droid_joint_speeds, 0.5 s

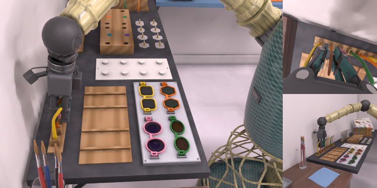R joints 127 5 53 79 -51 -67 56, 823 126 83, 13 0 -99, 0 -100 0, 20. Torso joints 421. Camera 695 738 640, -11 -77 -63, -99 9 6

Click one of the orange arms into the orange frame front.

[-0.05, -0.04, -0.02, -0.14, 0.02, -0.03, -0.09, 0.82, 0.000]
